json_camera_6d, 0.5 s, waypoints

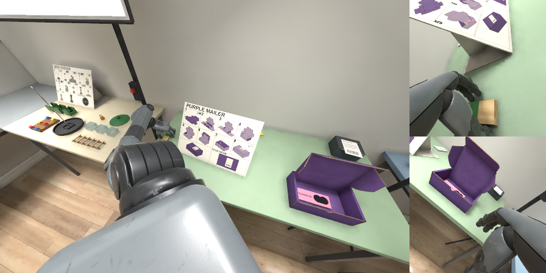R 599 414 293, 0 69 72, 25 -70 67, 96, tips 17 -10 123, 29 104 124, 6 104 125, -18 103 121. L -254 -2 911, -1 56 83, -98 16 -13, 61, tips 17 -8 124, 27 -86 125, 6 -86 125, -13 -40 66. Base. Head 62 46. Camera 670, 0 -70 -72
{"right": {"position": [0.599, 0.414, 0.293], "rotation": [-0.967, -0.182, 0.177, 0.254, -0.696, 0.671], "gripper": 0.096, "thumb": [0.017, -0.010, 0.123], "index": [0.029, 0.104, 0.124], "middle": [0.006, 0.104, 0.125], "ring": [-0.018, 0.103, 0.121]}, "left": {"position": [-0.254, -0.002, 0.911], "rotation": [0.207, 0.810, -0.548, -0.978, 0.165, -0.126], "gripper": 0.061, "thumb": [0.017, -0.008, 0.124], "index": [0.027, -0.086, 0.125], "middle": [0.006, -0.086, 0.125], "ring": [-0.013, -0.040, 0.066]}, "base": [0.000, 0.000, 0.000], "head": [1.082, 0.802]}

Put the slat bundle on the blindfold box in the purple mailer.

{"right": {"position": [0.599, 0.414, 0.293], "rotation": [-0.967, -0.182, 0.177, 0.254, -0.696, 0.671], "gripper": 0.095, "thumb": [0.017, -0.010, 0.123], "index": [0.029, 0.104, 0.124], "middle": [0.006, 0.104, 0.125], "ring": [-0.017, 0.104, 0.121]}, "left": {"position": [-0.254, -0.002, 0.912], "rotation": [0.207, 0.810, -0.548, -0.978, 0.165, -0.126], "gripper": 0.038, "thumb": [0.017, -0.019, 0.124], "index": [0.026, -0.072, 0.125], "middle": [0.006, -0.074, 0.124], "ring": [-0.013, -0.040, 0.066]}, "base": [0.000, 0.000, 0.000], "head": [1.082, 0.802]}
